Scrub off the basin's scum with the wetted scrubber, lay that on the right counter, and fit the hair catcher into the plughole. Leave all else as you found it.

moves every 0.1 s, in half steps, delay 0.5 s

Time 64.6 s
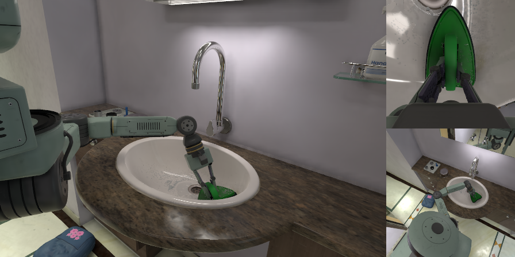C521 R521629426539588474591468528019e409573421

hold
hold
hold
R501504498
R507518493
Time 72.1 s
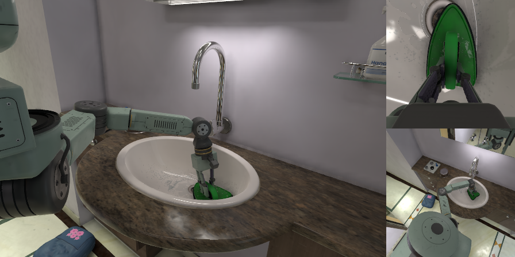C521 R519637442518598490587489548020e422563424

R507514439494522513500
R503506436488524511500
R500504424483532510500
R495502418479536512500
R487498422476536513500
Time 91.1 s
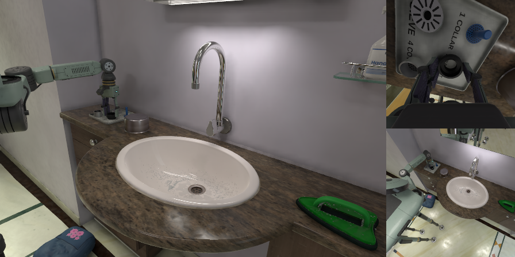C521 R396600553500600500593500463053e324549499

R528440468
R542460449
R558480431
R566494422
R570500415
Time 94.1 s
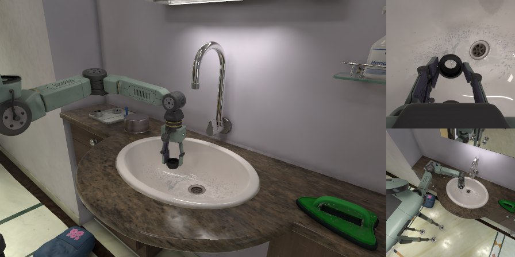C521 R488622462499600500593501463053e405550496

R532542494
R514544498
R504528501
hold
hold
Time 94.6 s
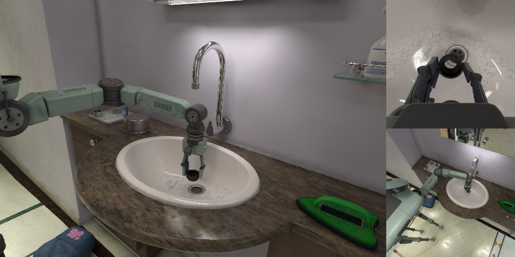C521 R507632457499600500593501463053e422558484

hold
R500500500
R502504499
R501508497
R501510497
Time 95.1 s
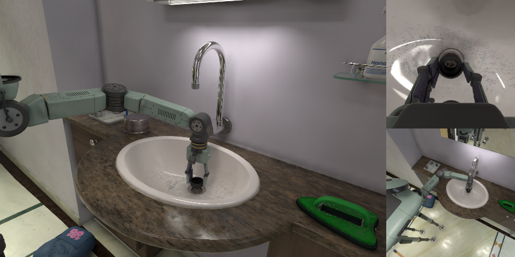C521 R509638456500600500593500463053e424561482

R499510498
R500510500
R500510500
R500510500
R500510500
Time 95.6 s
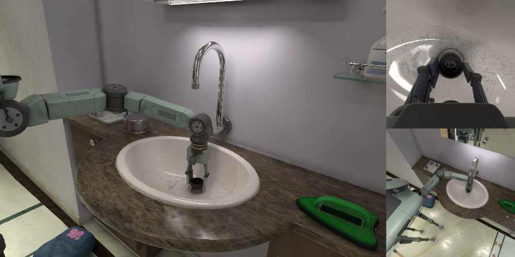C521 R509639456500600500593500463053e424562482

R500510500
R500510500
R500510500
R500510500
R500510500
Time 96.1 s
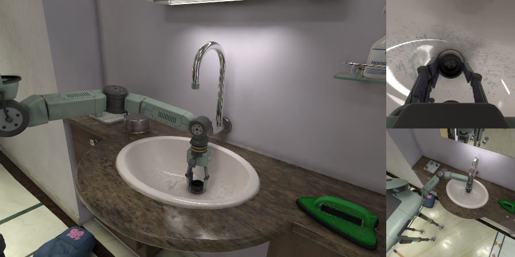C521 R509642456500600500593500463053e424563482

R500510500
R500500500
hold
hold
hold
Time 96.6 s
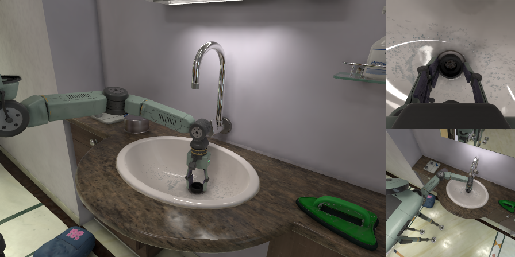C521 R509644456500600500593500463053e425564482

hold
hold
hold
hold
R500500500500500500512
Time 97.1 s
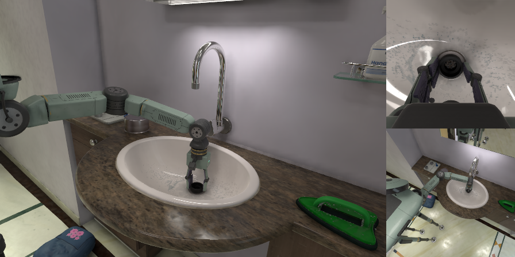C521 R509644456500600500593500463053e425564482

R500498500
hold
R500496500
R500496500
R500490500
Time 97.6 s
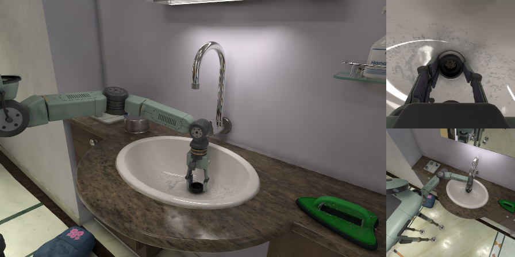C521 R509644456500600500593500463054e425564482

R494464502
R483436505500500500497
R456430512
R430442518
R412450522
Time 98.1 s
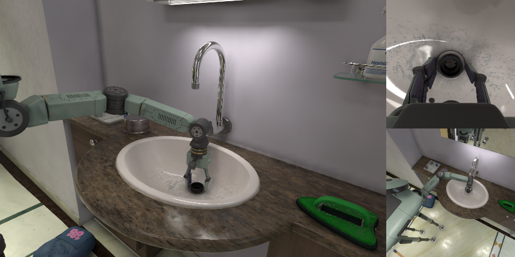C521 R509643456500600500593500463066e424564482

R407450523
R410444528
R418438532
R425428536
R433424540
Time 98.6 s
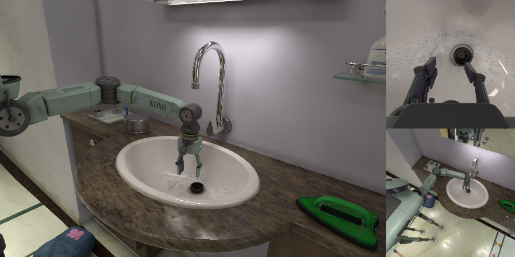C521 R496627460500600501593500463063e412553492

R435420546
R437424547
R433428555
R433438559498502501500
R435444565
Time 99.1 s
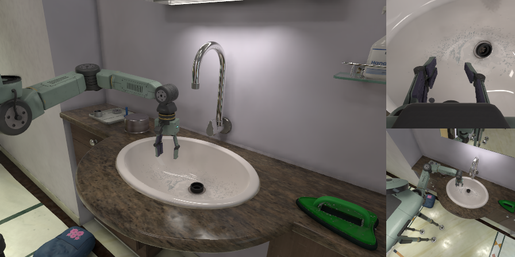C521 R474609469501600501593500463063e390542501

R432448570
R432452570
R429456575
R427466576
R426476576
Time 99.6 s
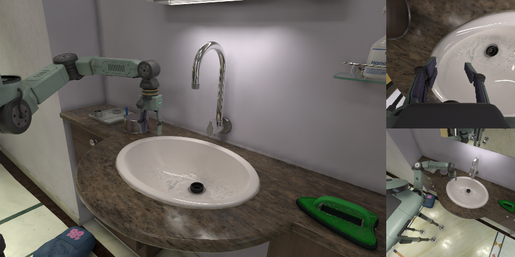C521 R456590484501600500593499462063e368535504

R423490575
R421502575
R422508577
R420508578
R421508575
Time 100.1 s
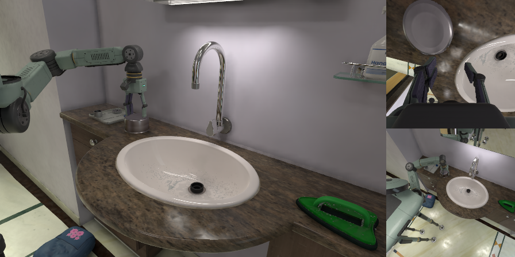C521 R437580503501600500593499462063e347533503

R421508575
R422508577
R421508575
R418508579
R421506575
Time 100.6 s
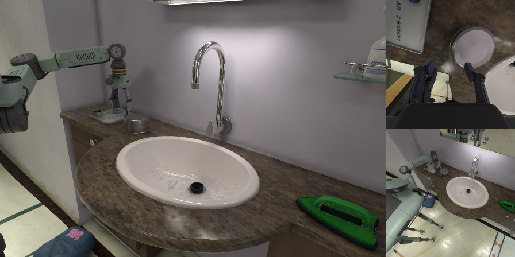C521 R416581524501600499593499462063e330538499

R421506575
R422508577
R422510577
R424508572
R451504545
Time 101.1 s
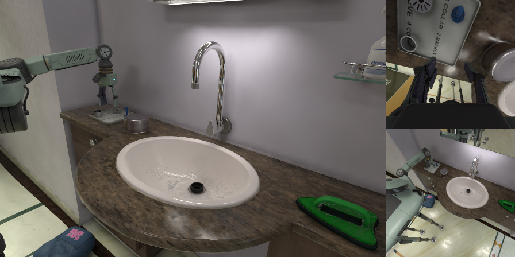C521 R394583545501600499593499462063e320542496

R484500516
hold
hold
hold
hold
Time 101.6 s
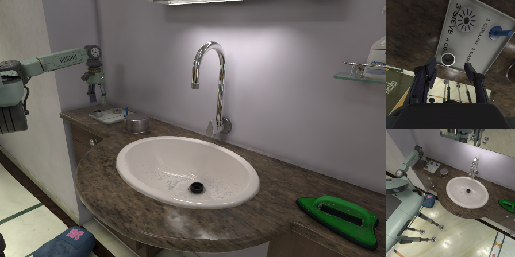C521 R375585563501600499593499462063e318544495

R503524495
R503546491
R501554491
R499546492
R500538494
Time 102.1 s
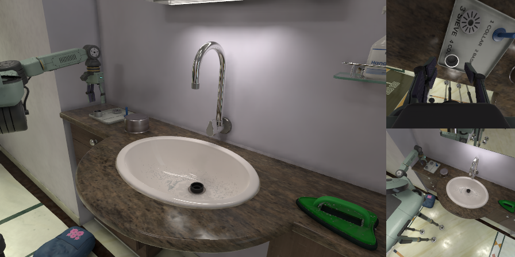C521 R375585563500600500593500462063e318544495

R501530497
R502516499
R500506500
hold
R500500500500500500474
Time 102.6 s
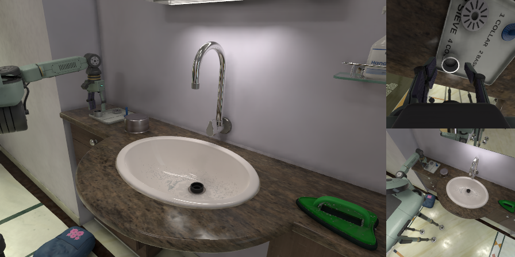C521 R376597561500600500593500462063e315550494

hold
hold
hold
hold
hold
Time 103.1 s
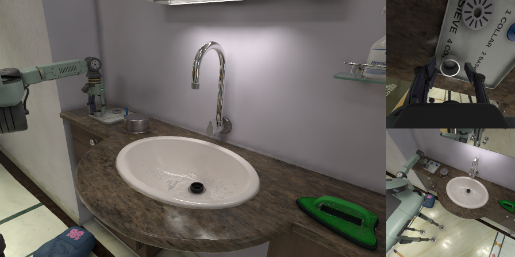C521 R376600560500600500593500462062e315551494

hold
R500500500500500500493
R500500500500500500504
hold
hold
